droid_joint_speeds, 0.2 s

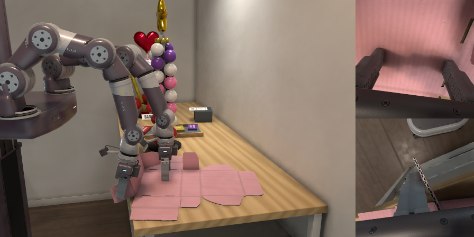R joints -9 42 52 75 -1 25 10, 356 -146 25, -23 -4 -97, 1 100 -4, 0. L joints -16 72 9 75 0 25 15, 500 61 15, 0 0 -100, 1 100 0, 94. Torso joints 785. Base. Camera 584 -1220 572, -3 97 -25, 100 2 -1

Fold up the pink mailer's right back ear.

[0.36, 0.17, -0.16, -0.20, 0.00, 0.18, -0.36, 0.62, -0.01, 0.01, -0.01, -0.02, -0.06, 0.01, 0.06, 0.00, 0.000, 0.000, -0.001, 0.00]
